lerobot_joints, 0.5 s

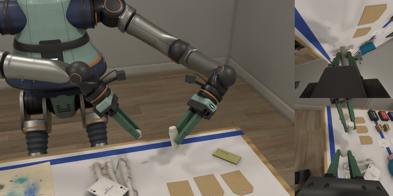R joints 84 -7 -93 64 -96 45 -8, 499 225 94, 22 61 -76, 97 -22 10, 24. L joints 43 51 -25 65 104 -81 88, 544 332 84, 31 -72 -62, 95 17 27, 24. Torso joints 261. Camera 1227 93 623, -85 19 -49, 23 97 -1
{"right_j1.pos": 83.7, "right_j2.pos": -7.2, "right_j3.pos": -93.3, "right_j4.pos": 63.5, "right_j5.pos": -95.6, "right_j6.pos": 44.7, "right_j7.pos": -7.6, "right_grip.pos": 30, "left_j1.pos": 42.5, "left_j2.pos": 51.2, "left_j3.pos": -25.4, "left_j4.pos": 65.1, "left_j5.pos": 103.8, "left_j6.pos": -80.9, "left_j7.pos": 87.6, "left_grip.pos": 30, "t1.pos": 260.5}

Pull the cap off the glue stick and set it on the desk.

{"right_j1.pos": 76.2, "right_j2.pos": -13.0, "right_j3.pos": -95.2, "right_j4.pos": 51.4, "right_j5.pos": -94.1, "right_j6.pos": 43.4, "right_j7.pos": -10.6, "right_grip.pos": 0, "left_j1.pos": 45.1, "left_j2.pos": 52.7, "left_j3.pos": -21.3, "left_j4.pos": 45.2, "left_j5.pos": 105.2, "left_j6.pos": -81.6, "left_j7.pos": 86.6, "left_grip.pos": 0, "t1.pos": 260.6}
